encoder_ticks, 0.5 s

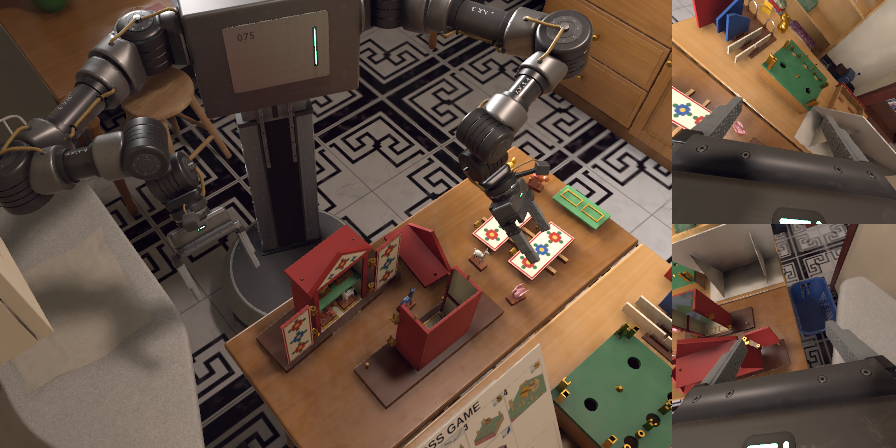R joints 86 45 -76 133 -81 -35 -28, 542 -205 341, 67 24 -71, 34 -94 0, 110. L joints 100 45 -115 115 -83 -52 40, 595 418 280, 66 42 -62, 70 -64 32, 110. Torso joints 822. Base. Camera 1151 -151 1314, -56 15 -82, 27 96 -1
3032,2564,1183,3567,1131,1648,1730,110,3185,2560,735,3353,1102,1462,2506,110,822,0,0,2048

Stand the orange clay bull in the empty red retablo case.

3031,2562,1182,3567,1130,1646,1732,110,3283,2427,399,3385,1096,1633,3212,70,823,0,0,2048
